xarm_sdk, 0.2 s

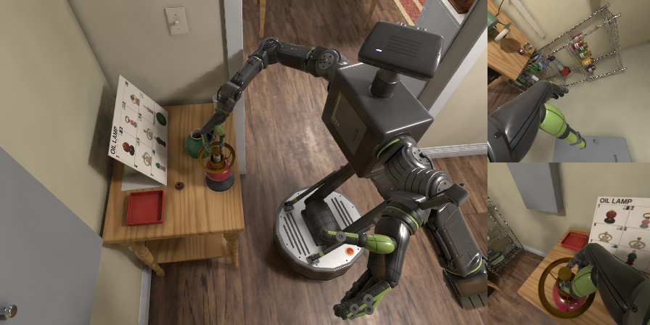R 500 -183 211, 4 65 -76, 100 -8 -2, 11, tips 16 28 124, 16 62 126, 7 45 62, -11 43 56, -22 42 51. L 439 442 679, 99 -13 3, -13 -92 38, 96, tips 15 12 123, 21 -106 124, 4 -106 125, -13 -107 122, -28 -104 102. Base. Camera 611 519 1195, -17 -52 -84, -95 33 -2
right.set_servo_cartesian([500.1, -183.4, 210.7, -178.5, -40.5, 84.3])
right.set_gripper_position(94)
right.move_thumb(15.8, 27.9, 123.9)
right.move_index(15.9, 62.2, 125.5)
right.move_middle(6.9, 44.8, 62.4)
right.move_ring(-10.5, 42.9, 55.7)
right.move_little(-22.1, 41.5, 50.5)
left.set_servo_cartesian([439.2, 441.8, 678.8, 85.7, -67.6, 86.6])
left.set_gripper_position(850)
left.move_thumb(15.0, 12.0, 123.1)
left.move_index(21.1, -105.7, 124.2)
left.move_middle(3.9, -106.2, 125.3)
left.move_ring(-12.6, -106.9, 121.5)
left.move_little(-28.2, -104.4, 102.2)
base.move(0.0, 0.0, 0.0)

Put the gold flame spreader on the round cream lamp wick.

right.set_servo_cartesian([500.1, -183.6, 201.7, -178.5, -40.6, 84.3])
right.set_gripper_position(0)
right.move_thumb(16.8, 37.1, 121.5)
right.move_index(17.2, 52.0, 122.3)
right.move_middle(6.9, 44.8, 62.3)
right.move_ring(-10.7, 43.1, 55.6)
right.move_little(-21.6, 41.5, 50.4)
left.set_servo_cartesian([439.3, 441.6, 678.8, 85.8, -67.6, 86.5])
base.move(-0.2, -0.1, 0.0)
